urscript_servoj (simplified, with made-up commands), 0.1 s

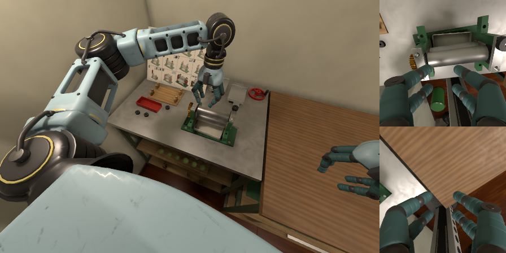R joints 88 73 -72 127 -81 103 -5, 371 -265 214, 0 0 -100, -51 -86 0, 32, tips 19 -24 131, 19 24 131, -19 24 131, -19 -25 131. L joints 95 39 -86 95 -80 100 -34, 468 150 202, -11 -1 -99, -3 -100 1, 34, tips 18 25 131, 19 -25 131, -19 -25 131, -19 25 131. Torso joints 709. Base. Head 29 56. Camera 116 33 557, 49 27 -83, 48 -88 0
right: servoj([1.5342, 1.2806, -1.2535, 2.2244, -1.4094, 1.7965, -0.0789])
right: rq_move(181)
right: set_thumb([0.019, -0.024, 0.131])
right: set_index([0.019, 0.024, 0.131])
right: set_middle([-0.019, 0.024, 0.131])
right: set_ring([-0.019, -0.025, 0.131])
left: servoj([1.6663, 0.6840, -1.4946, 1.6620, -1.3898, 1.7529, -0.6012])
left: rq_move(177)
left: set_thumb([0.018, 0.025, 0.131])
left: set_index([0.019, -0.025, 0.131])
left: set_middle([-0.019, -0.025, 0.131])
left: set_ring([-0.019, 0.025, 0.131])
set_torso([0.709])
set_base([0.000, 0.000, 0.0000])
set_head([0.4980, 0.9789])

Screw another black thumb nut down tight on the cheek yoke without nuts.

right: servoj([1.5345, 1.2790, -1.2538, 2.2241, -1.4105, 1.7980, -0.0779])
right: rq_move(182)
right: set_thumb([0.019, -0.025, 0.131])
right: set_middle([-0.019, 0.025, 0.131])
left: servoj([1.6288, 0.9694, -1.4994, 1.8248, -1.4030, 1.7362, -0.5390])
set_base([0.000, 0.000, -0.0001])
set_head([0.4966, 0.9789])
